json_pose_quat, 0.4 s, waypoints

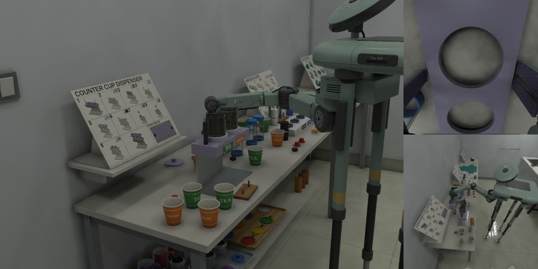R 806 84 7, 0 0 -100, 97 23 0, 120. Base. Camera -552 1386 682, 71 -64 -29, -68 -73 -4
{"arm": {"position": [0.806, 0.084, 0.007], "rotation": [0.001, -0.621, -0.784, 0.002], "gripper": 0.120}, "base": [0.000, 0.000, 0.000]}

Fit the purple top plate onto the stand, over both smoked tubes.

{"arm": {"rotation": [0.001, -0.619, -0.785, 0.002], "gripper": 0.090}}
